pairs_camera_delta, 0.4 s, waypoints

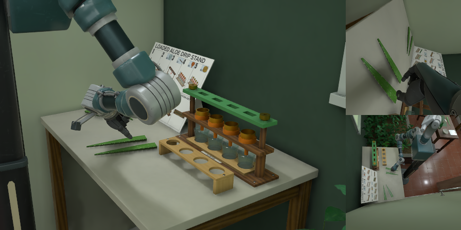R -152 61 1357, 58 67 46, -31 -34 89, 16, tips 15 25 123, 16 67 124, 6 44 73, -10 40 65, -21 39 59. Base. Camera 595, 1 -94 -35

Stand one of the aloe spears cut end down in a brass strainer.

position x=-1 y=+19 z=-7 rotation rx=+2.5 ry=+2.6 rz=-7.4 grip=+5 thumb thumb_x=+0 thumb_y=-3 thumb_z=+1 index index_x=-1 index_y=+5 index_z=+1 middle middle_x=+0 middle_y=+0 middle_z=+1 ring ring_x=+0 ring_y=+0 ring_z=+1 little little_x=+0 little_y=+0 little_z=+1 | base forward=+0 left=+0 turn_left=+0.0
